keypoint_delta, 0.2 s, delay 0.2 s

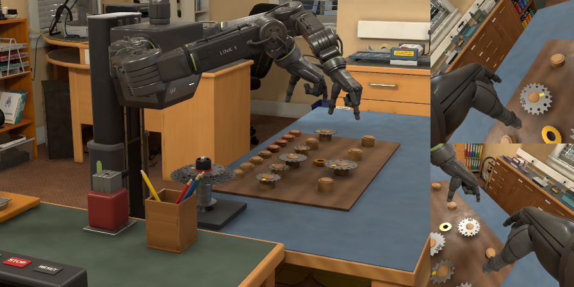R 221 320 1609, 1 95 30, 100 0 -5, 54, tips 13 -7 104, 12 83 105, 5 37 62, -8 34 55, -18 33 50. L 340 390 1754, -3 100 -3, -66 0 75, 53, tips 13 6 105, 13 -84 105, 5 -36 62, -8 -34 55, -18 -33 50. Base. Camera 557, 0 26 97, 100 1 0

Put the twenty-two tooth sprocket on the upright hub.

R548577533507498505496498502t500505501i500499501m500500500l501501500 L514546512486497452473497494t500485502i500516503m500500496r500500497l500500498 B500500500
